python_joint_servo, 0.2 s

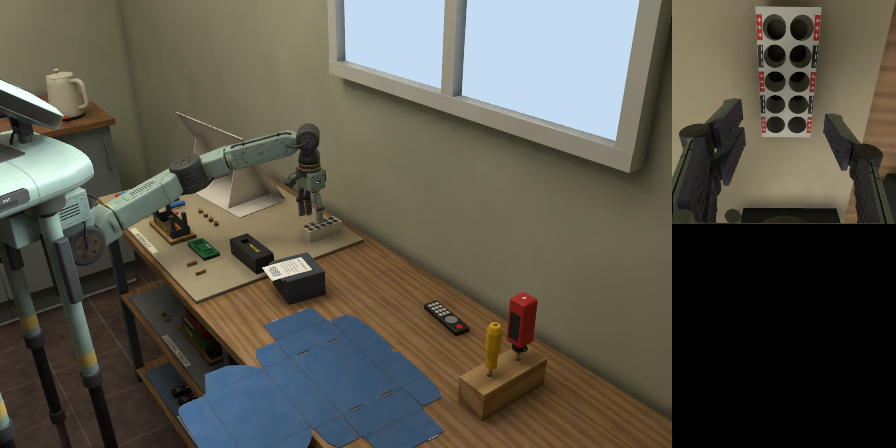R joints 5 103 83 46 -95 -104 -36, 810 -322 91, 0 0 -100, -29 -96 0, 68. Torso joints 562. Base. Camera -561 -1519 980, 69 56 -45, 62 -79 -3
arm.servo_j([0.088, 1.803, 1.454, 0.807, -1.661, -1.813, -0.629])
arm.gripper.move(0.068)
torso.move(0.562)
base.move(0.000, 0.000, 0.000)

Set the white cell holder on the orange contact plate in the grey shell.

arm.servo_j([0.085, 1.801, 1.454, 0.813, -1.660, -1.810, -0.633])
